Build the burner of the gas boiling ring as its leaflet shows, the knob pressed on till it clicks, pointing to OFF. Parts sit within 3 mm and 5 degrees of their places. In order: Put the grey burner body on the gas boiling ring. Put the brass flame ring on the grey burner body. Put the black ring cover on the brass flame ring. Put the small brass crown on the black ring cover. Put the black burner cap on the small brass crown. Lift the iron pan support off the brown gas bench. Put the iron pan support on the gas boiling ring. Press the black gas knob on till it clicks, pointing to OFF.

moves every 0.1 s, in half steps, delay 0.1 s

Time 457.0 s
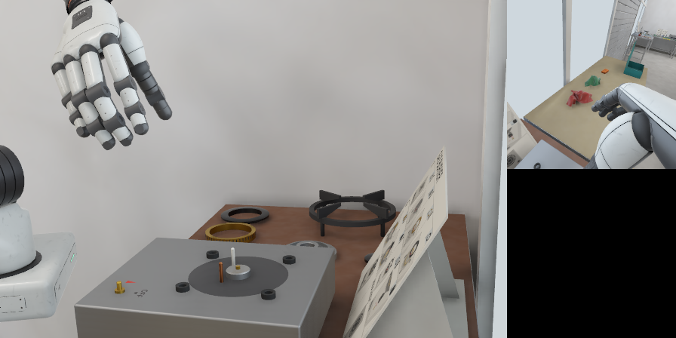C514 R461535470543590493490497401136t521485675i530648677m506649678r482650673l460647646e344488560

hold
Ri499500500m500498500
Ri497500500m500473498r500485502l500497502
Ri494500500m501437479r501441491l502469509
Ri493500499m502425446r502417458l509424494
Rm503448440r503433425l510416454
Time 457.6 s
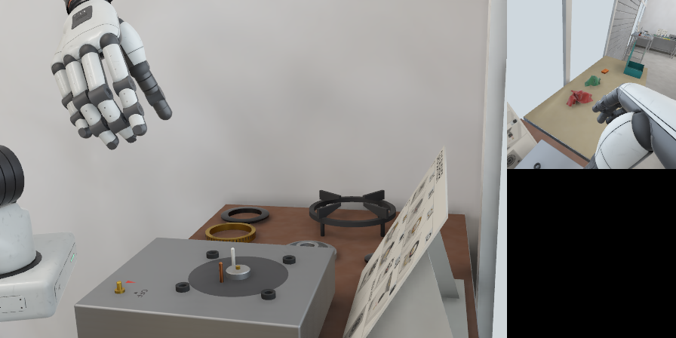C514 R461535470543590493490497401133t521485675i528648677m506629677r482638674l460644648e344488560

Rm502480460r502472437l506449436
Rr501496469l501488453
Rm500499491r501500493l500502480
Ri500501500r500500497l501502492
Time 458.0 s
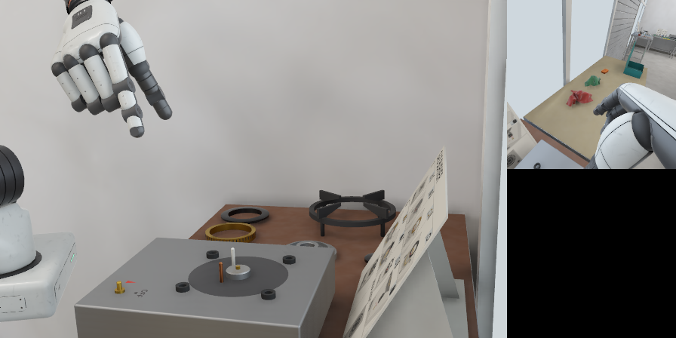C514 R461535470543590493490497401097t521484675i522643678m509562612r485557597l469554592e344488560

R504506508t500501500r500500498
R511516519t500508502i500494501m500500497r500501497l501501497
R522528535500498500500t500504501i500501500m500500499r500501500l500500499
R529536546500494500500r500500501
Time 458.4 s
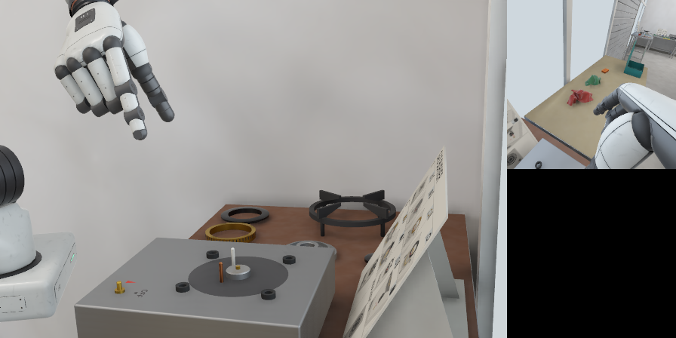C514 R462537472543590493490498401093t522487676i522642678m509562605r486557593l470556584e343488559

R535546558500490500500t500499500m500500501l500500501
R540552566502488500500
R544556570502486500500
R546558571502484500500
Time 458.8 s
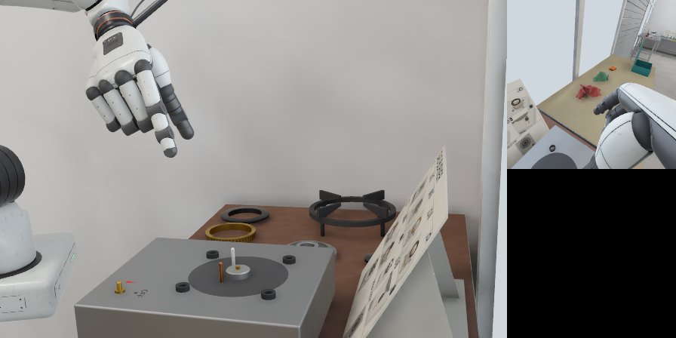C514 R470546484543590496496497400093t521488676i522645677m509562605r486557594l469556585e342488555

R544560571502482500500
R544558571502480500500
R544558571504480500500
R544558571504480500500
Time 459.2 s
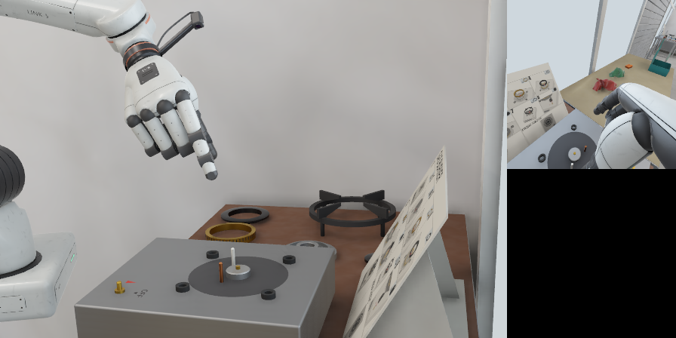C514 R479558498543590500506497400093t522489677i522645677m509562605r486557594l469556585e345487550

R544558571502478498500
R544558571502478498500
R544558570504480500500
R546558571504478500500
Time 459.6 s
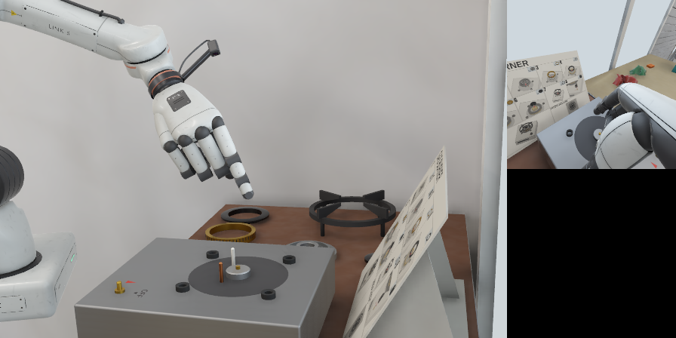C514 R490572516543590508523498403093t522489677i522645677m509562605r486557594l469556585e353485547

R546558571502478500500
R544558570502480500500
R544558570502480498500
R544558571502480498500
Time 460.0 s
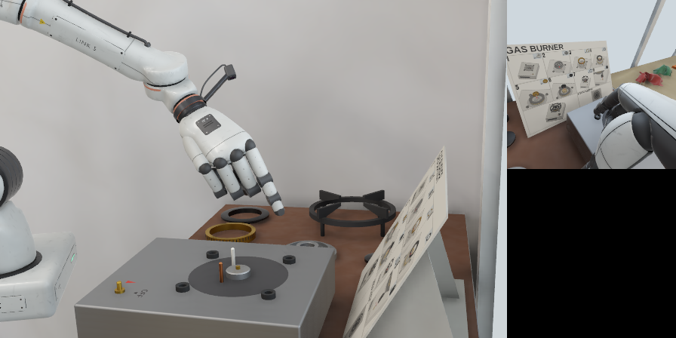C514 R500585532540591515538499407093t522489677i522645677m509562605r486557594l469556585e365484547

R544556571502480500500
R546556571502482500500
R546556569502484498500
R544558570502484498500
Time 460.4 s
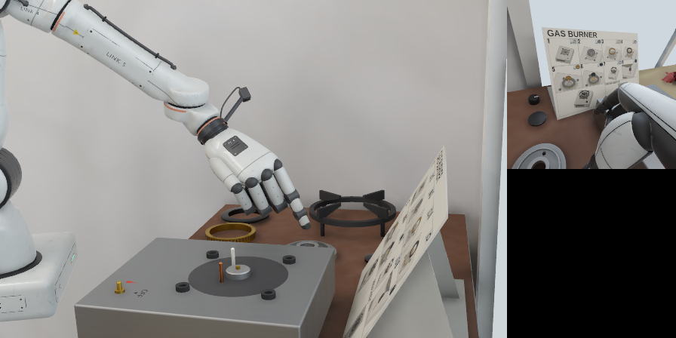C514 R510598548537591521551499414093t522489677i522645677m509562605r486557594l469556585e381486549

R540554564502486498500
R535548554502490498500
R529540542502492500500
R520532529
